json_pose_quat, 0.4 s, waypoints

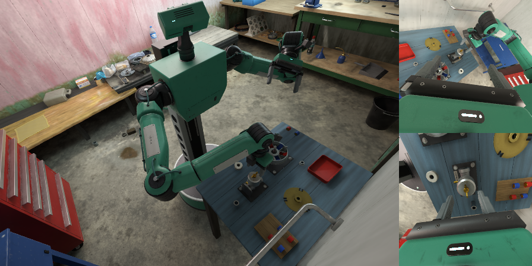R 545 -59 170, 0 0 -100, 100 0 0, 56. L 438 202 401, 42 -75 -51, -67 -64 39, 110. Base. Camera 812 -440 885, -60 34 -72, 60 79 -14
{"right": {"position": [0.545, -0.059, 0.170], "rotation": [0.001, -0.707, -0.707, 0.001], "gripper": 0.056}, "left": {"position": [0.438, 0.202, 0.401], "rotation": [0.342, 0.831, -0.253, 0.358], "gripper": 0.110}, "base": [0.000, 0.000, 0.000]}

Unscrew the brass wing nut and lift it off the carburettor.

{"right": {"position": [0.547, -0.061, 0.144], "rotation": [0.000, -0.712, -0.702, 0.002], "gripper": 0.047}, "left": {"position": [0.438, 0.203, 0.401], "rotation": [0.341, 0.831, -0.254, 0.358]}}
